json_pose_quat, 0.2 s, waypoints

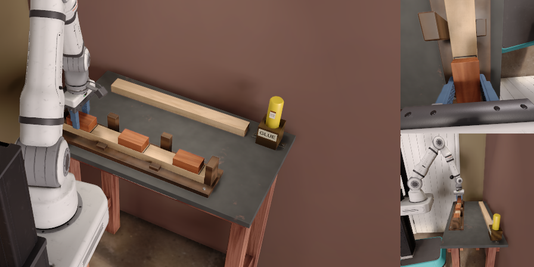R 459 90 60, 0 -1 -100, -98 18 0, 43. Camera -791 -527 1259, 73 14 -67, 25 -96 7
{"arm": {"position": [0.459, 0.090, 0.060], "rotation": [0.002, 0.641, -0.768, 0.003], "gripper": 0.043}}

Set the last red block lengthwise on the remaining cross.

{"arm": {"position": [0.458, 0.090, 0.060], "rotation": [0.002, 0.640, -0.769, 0.004], "gripper": 0.057}}
